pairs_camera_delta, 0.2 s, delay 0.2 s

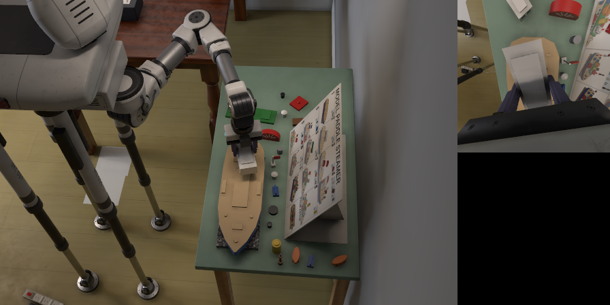R 51 -7 1736, 7 57 82, 99 -16 3, 54. Base. Camera 1528, -7 -58 -81

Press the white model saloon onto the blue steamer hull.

position x=-14 y=+80 z=-50 rotation rx=+0.4 ry=+7.1 rz=+10.0 grip=-11 | base forward=+0 left=+0 turn_left=+0.0
